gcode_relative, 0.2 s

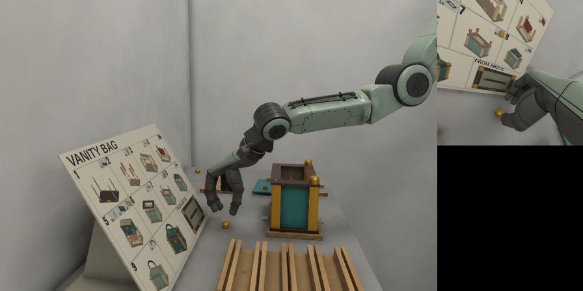R 699 314 56, 0 0 -100, 96 -29 0, 32, tips 19 31 149, 31 81 150, 9 81 150, -14 48 80. Base. Camera 389 1086 373, 38 -91 -18, -92 -39 -1

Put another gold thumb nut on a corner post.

G91 G1 X0.3 Y3.3 Z-4.4 A-0.1 B0.1 C0.0 S31.8
